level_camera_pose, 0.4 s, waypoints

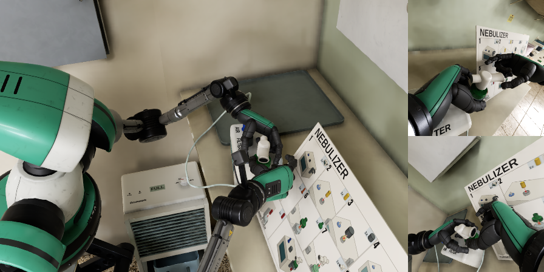R 113 674 718, -2 31 95, 100 2 2, 44, tips 15 6 124, 15 87 125, 7 44 74, -10 40 66, -21 39 60. L 97 721 770, -10 60 -79, -99 -4 10, 38, tips 15 -11 124, 15 -83 125, 7 -44 74, -10 -40 66, -22 -40 59. Base. Camera 867, -4 64 77, 100 7 0
R528669430498531595600502502044t500500500i500500500m500500500r500500500l500500500 L524680442490560421401496510038t500500500i500500500m500500500r500500500l500500500 B500500500

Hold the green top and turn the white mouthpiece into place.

R521669429501531595600502499044 L524680442487559421401491510030t500495500i500505500m500500499r500500499
